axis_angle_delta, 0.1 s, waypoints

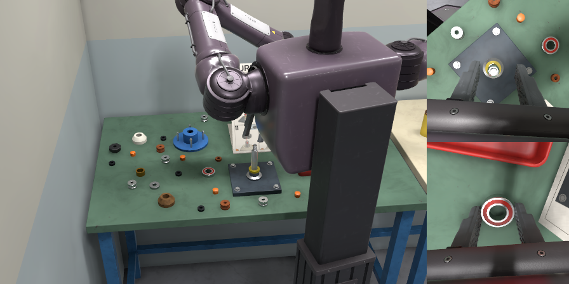R 311 -316 18, 0 0 -100, 100 5 0, 41. L 303 64 171, -22 35 -91, 84 54 0, 43. Base. Camera -929 546 1047, 79 -23 -56, -29 -96 -2

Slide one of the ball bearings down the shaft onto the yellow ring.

right position: 0.1 0.0 0.0; rotation: -1.00 -0.07 -0.02 0.2; gripper: 3.5
left position: 0.1 0.7 1.9; rotation: 0.50 0.85 -0.17 0.6; gripper: 5.8
base: 0.0 0.0 0.0
